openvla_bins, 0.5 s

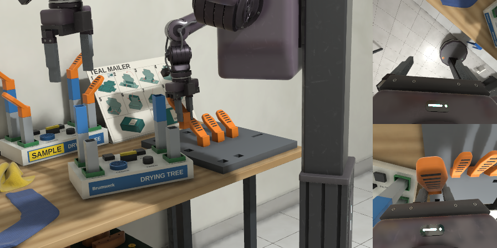R -5 -24 1891, 9 97 22, 72 -22 66, 33. L -224 -106 1122, 4 96 26, 36 -26 90, 110. Base. Camera 616, -4 -96 -26

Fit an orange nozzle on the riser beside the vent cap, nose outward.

57 83 95 125 76 118 55 127 128 128 128 128 128 255 128 128 128
